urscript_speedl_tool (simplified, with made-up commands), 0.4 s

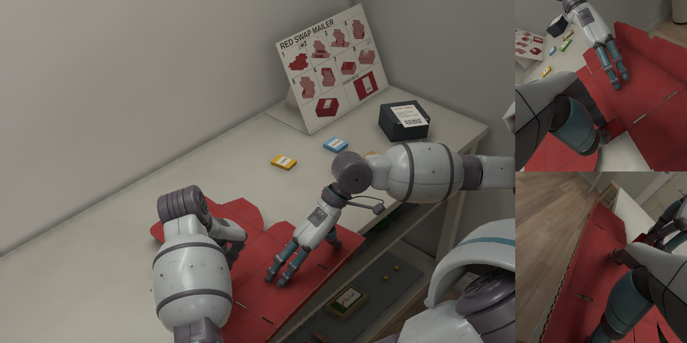R 123 1148 1159, -8 99 11, -77 1 -64, 119, tips 23 -36 142, 34 160 137, 4 170 142. L -82 1087 1073, -13 99 -2, -69 -11 -72, 2, tips 22 -41 152, 26 -59 153, 7 -68 120. Base. Camera 1154, 0 60 80, 100 0 0

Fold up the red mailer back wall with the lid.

right: speedl(in_tool([0.000, 0.000, 0.000, 0.00, 0.00, 0.00]), a=5)
right: rq_move(0)
right: set_thumb([0.000, 0.004, 0.002])
right: set_index([-0.001, -0.003, 0.003])
right: set_middle([0.026, 0.012, -0.011])
left: speedl(in_tool([0.062, -0.006, 0.030, -0.17, -0.09, 0.04]), a=5)
left: rq_move(255)
left: set_thumb([0.000, 0.000, 0.000])
left: set_index([0.000, 0.000, 0.000])
left: set_middle([0.000, 0.000, 0.000])
set_base([0.000, 0.000, 0.000])
